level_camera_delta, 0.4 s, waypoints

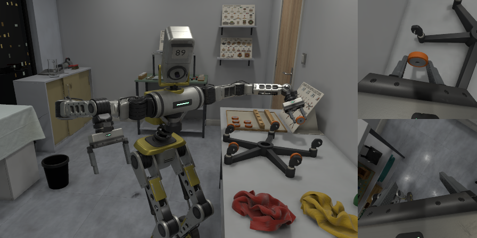R -227 451 865, 23 93 -30, -79 0 -61, 110. L 691 487 1502, 19 67 -72, -92 38 11, 49. Base. Camera 634, 0 31 95, 100 0 0

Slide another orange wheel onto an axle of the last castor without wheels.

R500500500 L535555399471512490490 B500500500
